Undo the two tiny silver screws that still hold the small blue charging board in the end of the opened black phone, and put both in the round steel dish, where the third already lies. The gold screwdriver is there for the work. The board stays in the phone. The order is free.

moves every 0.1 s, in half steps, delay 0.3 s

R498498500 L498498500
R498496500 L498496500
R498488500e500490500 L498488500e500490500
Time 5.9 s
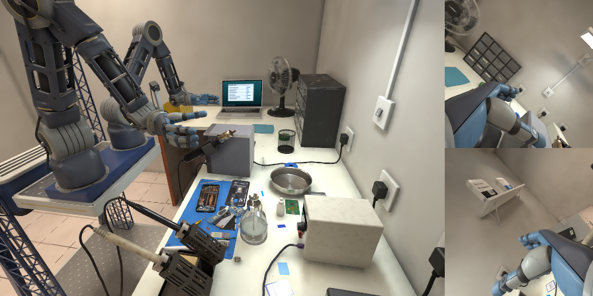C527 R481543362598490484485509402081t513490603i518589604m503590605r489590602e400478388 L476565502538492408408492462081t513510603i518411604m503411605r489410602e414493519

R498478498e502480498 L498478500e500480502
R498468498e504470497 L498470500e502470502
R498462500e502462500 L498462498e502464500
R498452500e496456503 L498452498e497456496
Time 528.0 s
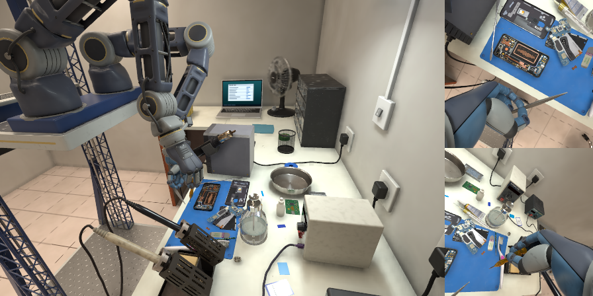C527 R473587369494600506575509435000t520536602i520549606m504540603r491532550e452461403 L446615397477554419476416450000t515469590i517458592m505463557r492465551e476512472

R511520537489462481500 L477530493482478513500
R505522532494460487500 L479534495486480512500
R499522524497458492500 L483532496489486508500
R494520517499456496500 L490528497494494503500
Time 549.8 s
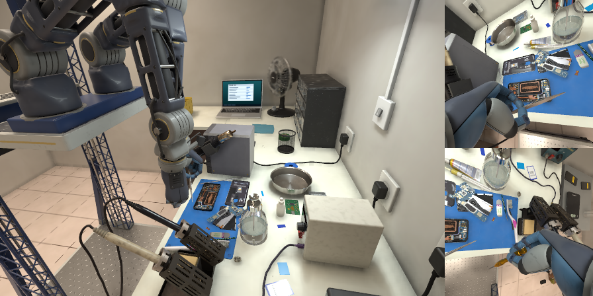C527 R458598366457572554525567430000t520536602i520549606m504540603r491532550e450470372 L465607403474595483414469460000t515469590i516458592m505463557r492465550e454475417

R477536520515514520500 L531502502529536478500
R477536522515514520500 L528504500527534478500
R475534522515512518500 L526506498523530480500t501496499i501504498
R477534522512512516500 L524510499520528483500t501497499i501503498m500501501
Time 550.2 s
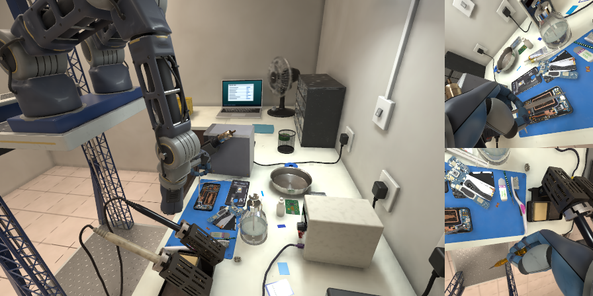C527 R453605369454556569504579438000t520536602i520549606m504540603r491532550e452481367 L474607405492599512402494483000t515469590i516458592m505462555r492465549e446479406

R481532521510510513500 L522516497518524485500i500503498m500501502r500500501e491538481
R483528521510508511500 L520520495514518488500e503540492
R484524518507508509500 L511516494507510493500r500500502e506526499
R486520516505506507500 L504510497
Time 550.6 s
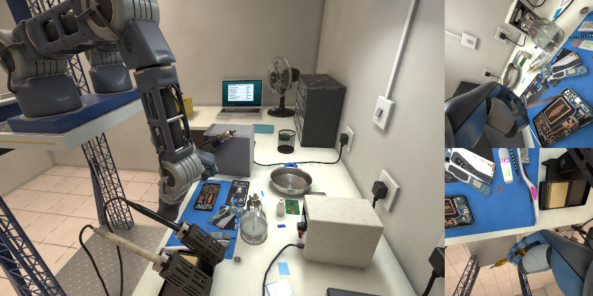C527 R448613374454543578488584447000t520536602i520549606m504540603r491532550e453493363 L480609405509595528401508506000t515469590i517458592m505463555r492465549e442486400

R491510509
hold
R498498502500500500500
hold
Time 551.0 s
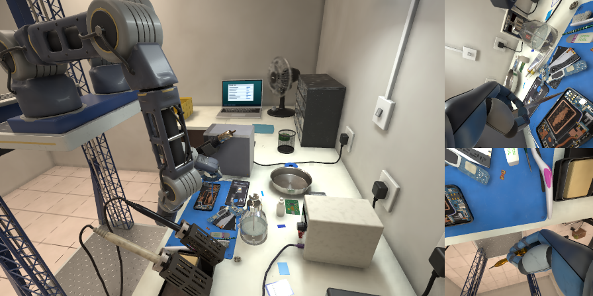C527 R445618378455536582480585452000t520536602i520549606m504540603r491532550e453499362 L483612404515593532402512513000t515469590i516458592m505463556r492465551e442490400

R500496500 L498496502
R503490493497498496500 L493488505496496503500
R508482487495496495500 L487478508493492505500
R512474484493494491500 L481476507489486508500
R514470484490492489500 L479482505487482510500
R516466482490490487500 L476486503484478514500
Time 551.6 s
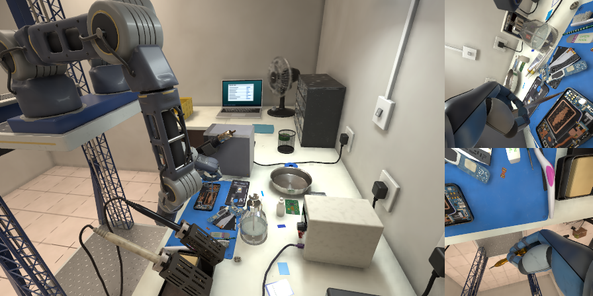C527 R446616377455537581481585451000t520536602i520549606m504540603r491532550e453496363 L482611405513594531401510511000t515469590i516458592m505463556r492465551e443487401

R517464479490488485500 L474490504480474517500
R519462479487488482500 L474492504478472517500
R519462481485486480500 L472494504476470518500
R522462483483486480500 L470496500475468520500
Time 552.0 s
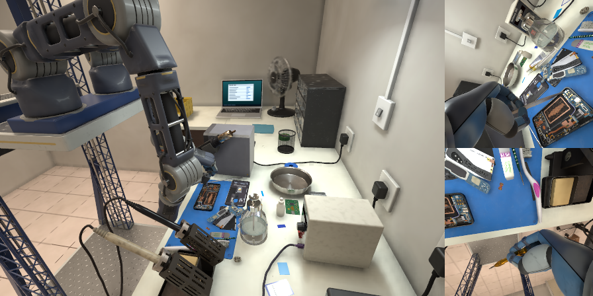C527 R449611373454545576490583445000t520536602i520549606m504540603r491532550e453489364 L478608405503597523400504498000t515469590i516458592m505463556r492465551e445482404

R522462485483486480500 L467500499475466520500
R520462487483484478500 L467502499473464522500
R520462487482482476500 L465504499471464522500
R521464489482482474500 L465506499471464522500
